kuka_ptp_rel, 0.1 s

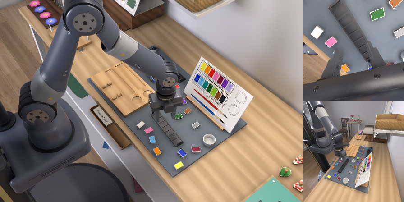R joints 26 37 98 0 45 -95, 430 -179 93, 0 0 -100, 94 -35 0, 49. Torso joints 512. Base. Camera -35 -754 1056, 37 53 -76, 81 -59 -1

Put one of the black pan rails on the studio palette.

PTP_REL {A1 -0.26, A2 1.78, A3 -0.10, A4 -0.32, A5 -1.78, A6 -4.98}
